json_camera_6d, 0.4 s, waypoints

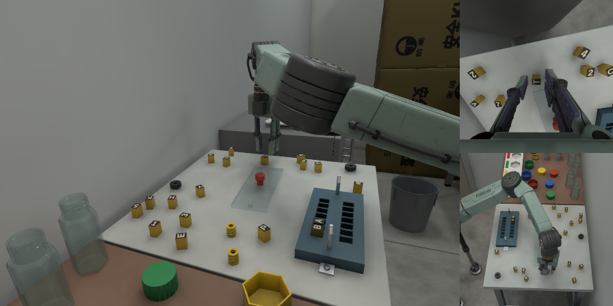R 104 -20 813, 5 93 35, 82 16 -55, 32. Base. Camera 332, -5 -93 -36
{"arm": {"position": [0.104, -0.020, 0.813], "rotation": [0.567, -0.320, 0.759, 0.822, 0.161, -0.546], "gripper": 0.032}, "base": [0.000, 0.000, 0.000]}

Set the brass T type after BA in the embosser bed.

{"arm": {"position": [0.105, -0.002, 0.820], "rotation": [0.563, -0.323, 0.761, 0.825, 0.165, -0.541], "gripper": 0.032}, "base": [0.000, 0.000, 0.000]}
